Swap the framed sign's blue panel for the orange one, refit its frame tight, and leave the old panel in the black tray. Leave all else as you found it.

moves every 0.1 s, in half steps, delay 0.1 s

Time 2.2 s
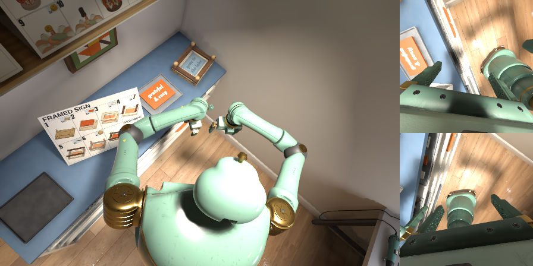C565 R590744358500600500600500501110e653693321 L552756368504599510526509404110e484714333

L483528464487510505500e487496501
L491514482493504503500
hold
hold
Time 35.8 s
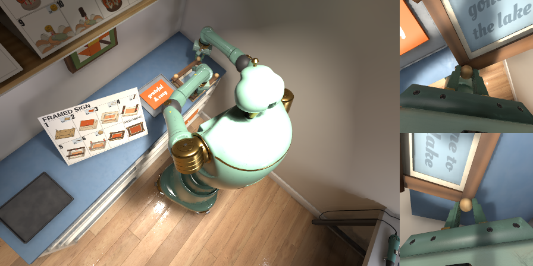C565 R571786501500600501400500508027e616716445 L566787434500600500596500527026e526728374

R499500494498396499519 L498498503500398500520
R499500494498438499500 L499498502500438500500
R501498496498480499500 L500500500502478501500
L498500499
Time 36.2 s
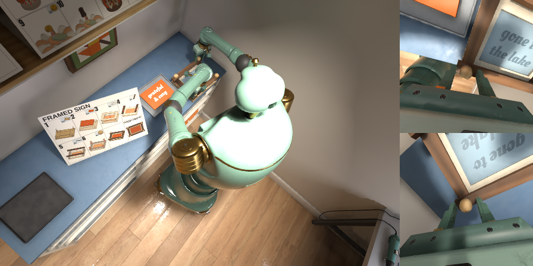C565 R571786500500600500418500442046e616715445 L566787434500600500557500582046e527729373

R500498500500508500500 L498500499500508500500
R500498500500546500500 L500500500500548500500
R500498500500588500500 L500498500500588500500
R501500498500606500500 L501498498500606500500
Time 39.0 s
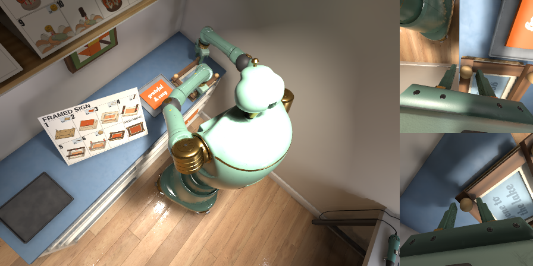C565 R571786500500600500532500405046e616715445 L566787434500600500438500578046e525726375

hold
L501500498
hold
hold
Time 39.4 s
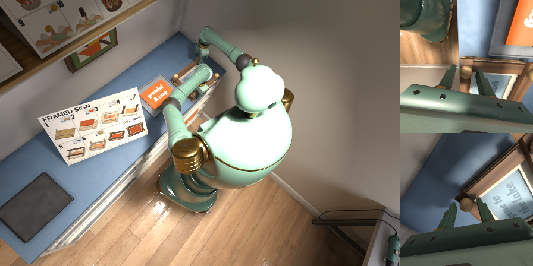C565 R571786500500600500532500405046e616715445 L566787434500600500438500578046e525726375

hold
hold
hold
R499496497
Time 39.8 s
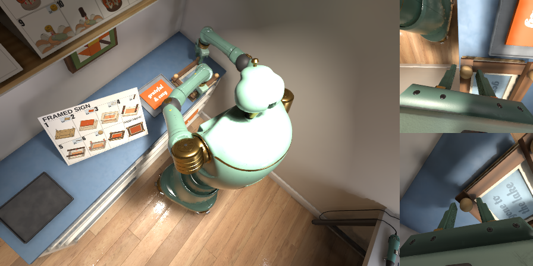C565 R571786500500600500532500405046e616715445 L566787434500600500438500578046e525726375

hold
hold
hold
hold
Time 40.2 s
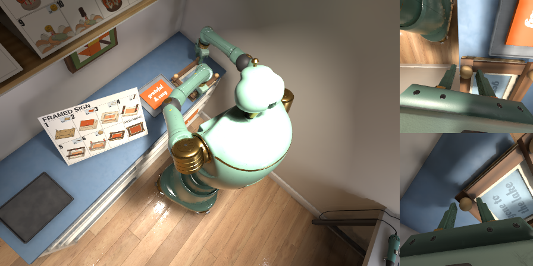C565 R571786500500600500532500405046e616715445 L566787434500600500438500578046e525726375

R500498500501502498460 L499498497502500501460
R498498499501502498460 L499498497502500501460
R499498497500500500460 L500498500500500500462
R499498497500500500490 L500500500
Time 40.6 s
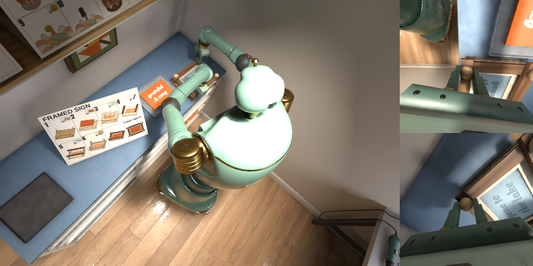C565 R571786500501600500531500405028e616715445 L566787434500600501438499578027e525726375

R499498497500492500490 L500500500500492500500
R499498497499454502490 L500498500500456500500
R499498497499414502500 L500498500500414500500e499494502
R499498497499396502500 L500498500500396500500
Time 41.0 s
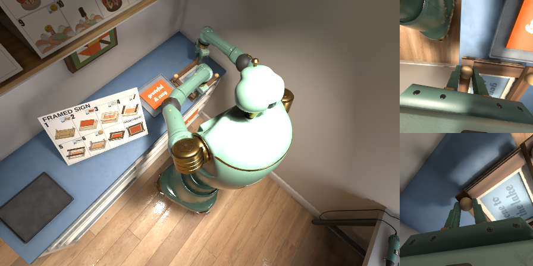C565 R571786500500600500553500415027e616715445 L566787434500600500421500562027e525726375

R500498500498394499500 L500498500500394500500
R500498500498394499500 L501498498500394500500
R501498498500394500500 L501498498500394500500
R501498498500394500500 L499498497500394500500
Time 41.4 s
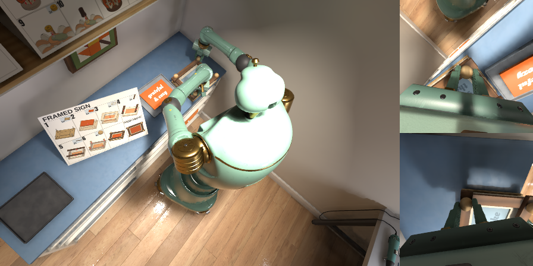C565 R571786500500600500595500470027e616715445 L566787434500600501400500495027e525726375

R501498498498394499500 L501498498500394500500
R500498500498394499500 L501498498500394500500
R500498500498392499500 L501498498500392500500
R499498497500392500500e502496504 L501498498498392499500
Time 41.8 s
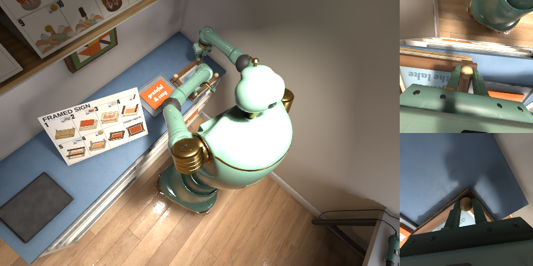C565 R571786500500600500587500549027e616716445 L566787434499600501435500424027e525726375

R499498497500394500500 L501498498501394498500
R499498497498394499500 L501500498500394500500
R499498497498392499500 L500500500500392500500e498498503
R501498496497392501500 L500500500500392500500
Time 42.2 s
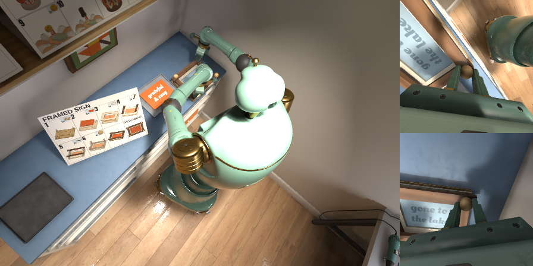C565 R571786500501600501514499599027e616715445 L566787434499600500521500402027e525727374

R501498496497394501500 L500500500500394500500
R499498494498394499500 L499498502501394498500
R500498493498392499500 L499498502501392498500
R500498493497392501500 L499500502500394500500
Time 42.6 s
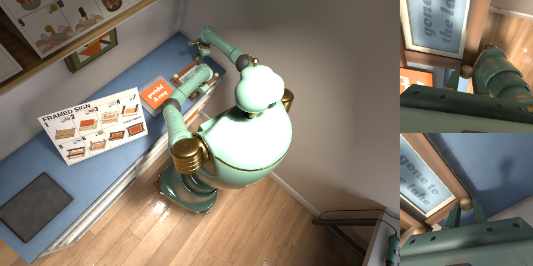C565 R571786500500600501446499584027e616716445 L566787434500600500580500440027e525727374

R500498493496392499500 L499500502502394501500
R500498493496392499500e496492502 L498500503502392501500
R498498492498392499500 L498498503502392501500
R499500494498394499500 L498498503502394501500
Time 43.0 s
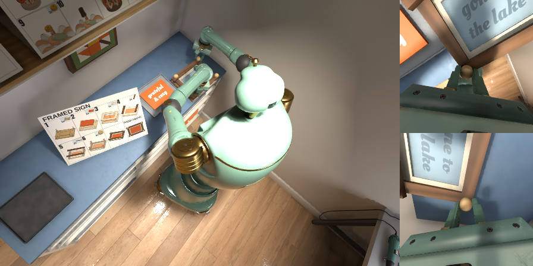C565 R571786500500600501402500518027e617716445 L566787434500600499599500517027e526728374

R499500494496392499500 L499500502502392501500
R501500496497394501500 L499500502503392499500
R501500496497402501500 L499500502503400499500
R501500496498438499500 L499500502502438501500
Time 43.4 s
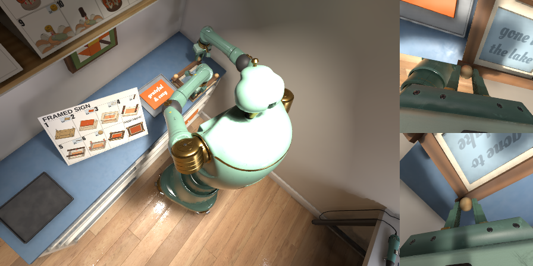C565 R571786500500600501419500441027e617716445 L566786434500600500556500583027e527729373

R502498497498478499500 L499498502
R502492497 L497490501
R502484497 L497482501
R501476498 L499476502500500500500
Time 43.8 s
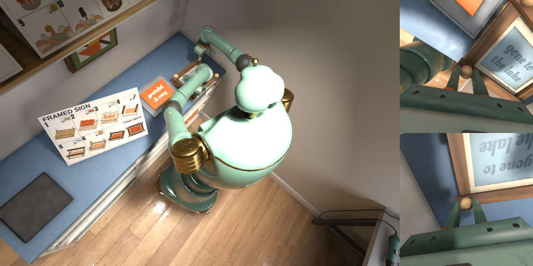C565 R571785500500600500439500421027e617715446 L566785434500600500531500595027e526729373

R501470498 L499470502
R501468498 L500470500
R498472499 L500472500
R500482500 L501482498
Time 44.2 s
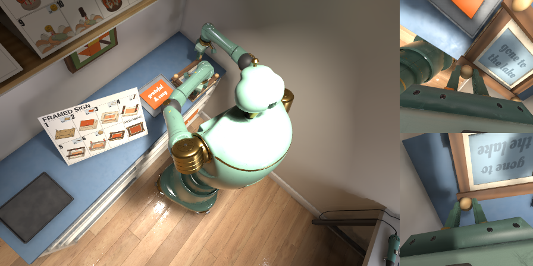C565 R571778500500600500439500421027e620714447 L566779434500600500531500595027e525727374

hold
R501498498
hold
hold
